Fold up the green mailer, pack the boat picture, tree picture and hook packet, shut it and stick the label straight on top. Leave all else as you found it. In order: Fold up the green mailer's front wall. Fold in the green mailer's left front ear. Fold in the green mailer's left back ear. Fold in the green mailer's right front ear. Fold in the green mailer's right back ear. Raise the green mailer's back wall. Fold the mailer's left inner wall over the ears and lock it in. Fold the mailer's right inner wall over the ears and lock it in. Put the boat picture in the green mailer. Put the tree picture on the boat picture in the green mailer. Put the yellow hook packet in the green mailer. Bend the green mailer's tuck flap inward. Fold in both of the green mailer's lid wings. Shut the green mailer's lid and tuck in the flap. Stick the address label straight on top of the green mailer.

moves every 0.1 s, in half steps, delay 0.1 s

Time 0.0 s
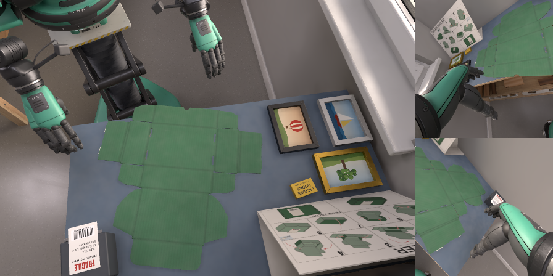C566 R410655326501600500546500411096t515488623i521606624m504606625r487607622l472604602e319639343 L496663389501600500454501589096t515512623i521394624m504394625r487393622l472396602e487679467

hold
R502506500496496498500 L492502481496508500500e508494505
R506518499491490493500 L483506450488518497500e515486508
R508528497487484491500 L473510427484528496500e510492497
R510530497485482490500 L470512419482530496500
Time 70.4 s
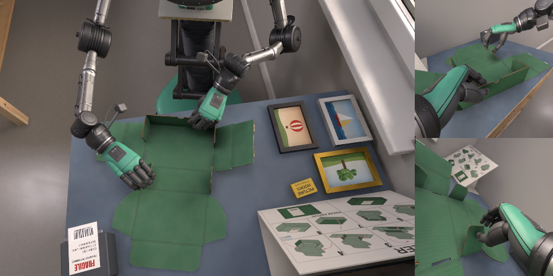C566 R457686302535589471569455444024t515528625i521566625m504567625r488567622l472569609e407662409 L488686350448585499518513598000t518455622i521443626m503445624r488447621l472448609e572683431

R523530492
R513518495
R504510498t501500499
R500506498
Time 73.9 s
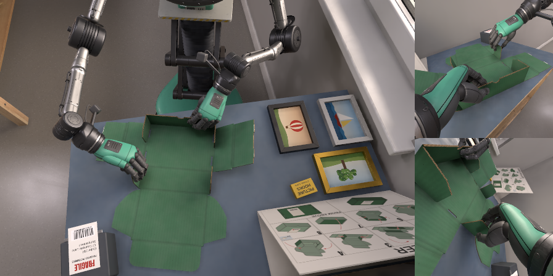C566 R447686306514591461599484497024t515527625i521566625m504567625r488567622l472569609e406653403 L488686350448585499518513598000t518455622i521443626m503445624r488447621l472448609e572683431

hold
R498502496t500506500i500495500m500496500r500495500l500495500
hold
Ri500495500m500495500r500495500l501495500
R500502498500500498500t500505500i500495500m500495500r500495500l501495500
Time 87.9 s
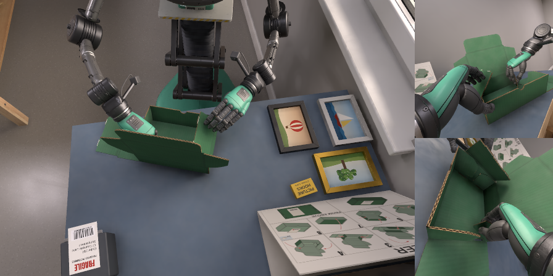C566 R455692329503597477585485449000t515542624i520554626m503553625r487551619l472550609e394668422 L502677346433563460524569568069t515495624i521411625m504412625r487412621l472411609e567690456

Lt500492500i500505500m500503500r500505500l500504500
Lt500493500i500505500m500504500r500504500l500504500
Lr500504500
Lt500494500i500506500m500503500r500503500l500502500
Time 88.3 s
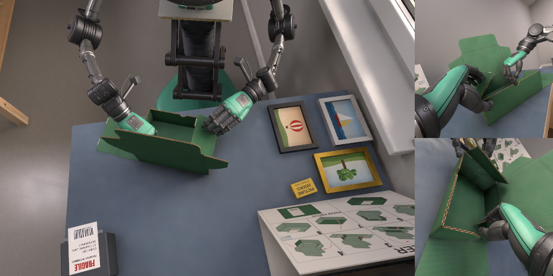C566 R455692329503597477585485449000t515542624i520554626m503553625r487551619l472550609e394668422 L502678343431564466533569564059t515488624i521413625m504415625r487418621l473417610e572688450

L496506496501504492500t500495500m500502500
L493510491500512480500t500499500i500503500m500501500r500498500l500498500
L491512489499514470500t500504500i501500500m500499500r500495500l500495500
L489514491497512466500t499505500i500499500m500498500r500494500l500495500
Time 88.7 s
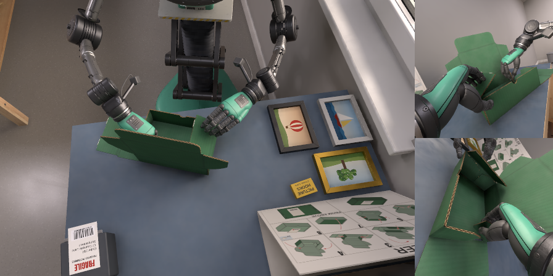C566 R455692329503597477585485449000t515542624i520554626m503553625r487551619l472550609e394667422 L501679342435569469541567562055t516487624i521416625m504417625r487419621l473416610e573687447

L490514495499506466500t499508500i500496500m500495500r500494500l500495499
L494512501501502468500t499510499i500494500m500492500r500493500
L498506504505502468500t499507500m500493500r500495500l500496499
L500502504511502471500t500502500i500497500m500495500
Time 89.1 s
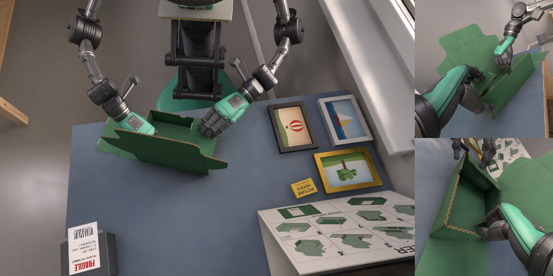C566 R455692329503597477585485449000t515542624i520554626m503553625r487551619l472550609e394668422 L501682342449581470556557560068t515495624i521412625m504411625r487412622l473411609e576684441

Ri498470483m501494497r502493496l501496498 L502498502515506473500t500503500i500495500m500494500r500496500l500495498
L504498502515510475500i500495500
L504500498510516477500i500496500
L505502494506526482500l499497499
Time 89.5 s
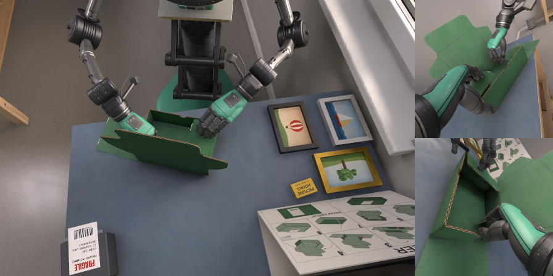C566 R455692329503597477585485449000t515542624i521554626m503553625r488551619l472550609e394668422 L502682344467592479569539562082t515500624i521405625m504402625r487406622l473407608e578681433

L505502490502532484500m500501501
L505500486499536486500i500501500m501502501
L502502482501536490500t500496500i500506500m501505500r500503500l500502501
L496506476500536496500
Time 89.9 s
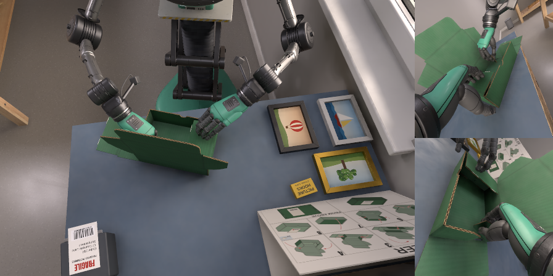C566 R455692329503597477585485449000t515542624i521554626m503553625r488551619l472550609e394668422 L504682342473595486584530545082t515501624i521404625m504402625r487406622l472405607e579676424

L493510469500538500500m500505500
L495510465500538502500t500497500i500502500m500501500
L497508472500530502500t500499500i500501500m499504500
Rr501494497l500496498 Lm499504501
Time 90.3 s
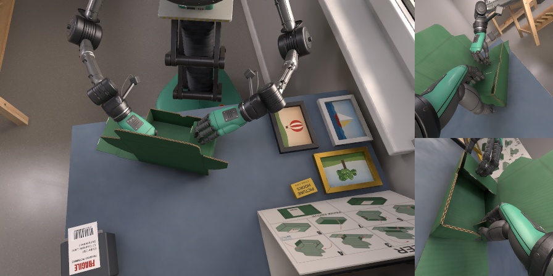C566 R455692329503597477585485449000t515542624i521554626m503553625r488551619l472550609e394667422 L503683337471595493593530522073t515496624i521410625m504406625r487409622l473407608e575672415

Lt500501500m499505501
hold
hold
L497506490500510498500t500496500i500504500m500504500r500503500l500503501
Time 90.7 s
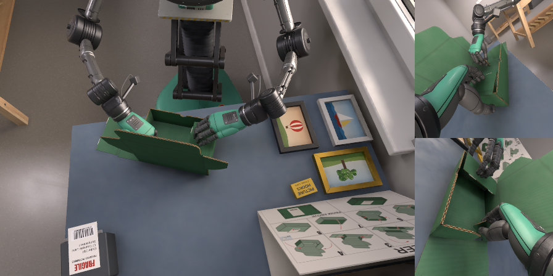C566 R454692329503597477585485449000t515542624i521554626m503553625r488552619l472550609e394668422 L503683336470595494593530519072t515497624i521410625m504409625r487409622l473407608e573671412

L494510481500520498500t500490500i500506500m500509500r500508500l500508501
L492510475500526498500t500494500i500506500m500512500r500511500l500511501
L492510475500526496500t500495500i500506500m500499500r500505500l499505500
L492510477500526496500t500496500i500505500m500497500r500505500l499503500
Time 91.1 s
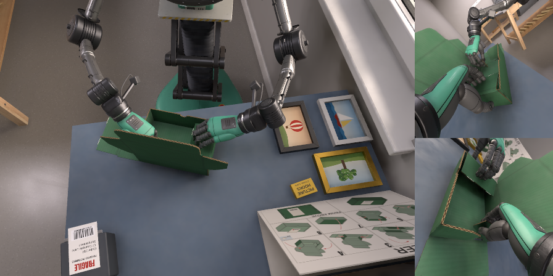C566 R454692329503597477585485449000t515542624i521554626m503553625r488552619l472550609e394667422 L502684333471596498595529506059t515489624i521416625m504416626r487418622l473417609e570669408

L490512479500526496500t500501500i500501500m500499500
L490512479500526496500t500494500i500503500m500506500r500501500l500503500
L492512479501524494500r500501500
L495512485499518488500t500494500i500504500m500505500l500503500
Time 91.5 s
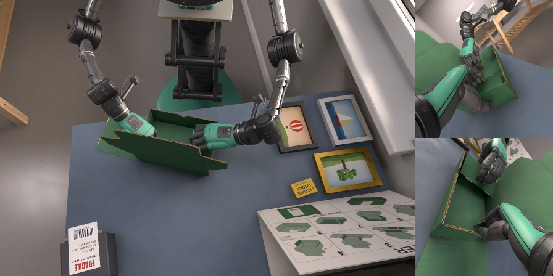C566 R454692329503597477584485449000t515542624i521554626m503553625r488552619l472550609e394668422 L501686329473596503596527488054t515486624i521419625m504416625r487420622l472420609e562663400

L497512492496512479500t500494500i500504500m500504500l500503500
L496512496495508473500i500505500r500501500l500503500
L496514496495506471500t500494499i500505500m500503499l500503500
L494516495493504469500t499494499i500505500m500503500l500503500
